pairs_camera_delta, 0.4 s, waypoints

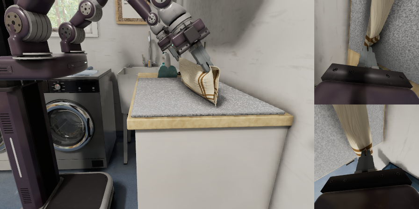R 145 -108 512, 57 81 12, 82 -56 -10, 2. L 109 -237 915, 58 80 16, -82 57 11, 3. Camera 1064, 0 -95 -30

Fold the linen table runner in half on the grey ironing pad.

R: position x=-62 y=+51 z=+12 rotation rx=-0.4 ry=+4.1 rz=-9.7 grip=+1 | L: position x=-63 y=+51 z=+12 rotation rx=+0.1 ry=+4.2 rz=-9.8 grip=+1
